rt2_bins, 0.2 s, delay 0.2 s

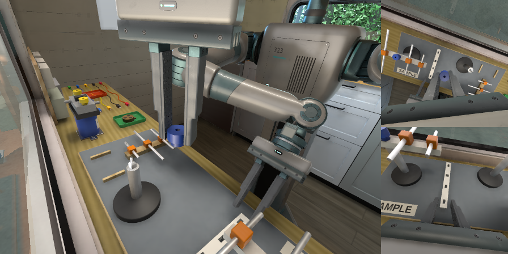R 571 152 58, 63 -3 -78, -5 -100 0, 38. L 726 82 297, 0 0 -100, 42 -91 0, 28. Base. Camera 872 259 436, -61 -62 -49, -73 68 5

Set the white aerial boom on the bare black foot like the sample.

0 131 128 121 128 128 128 178 128 128 128 128 128 128 255 128 128 128
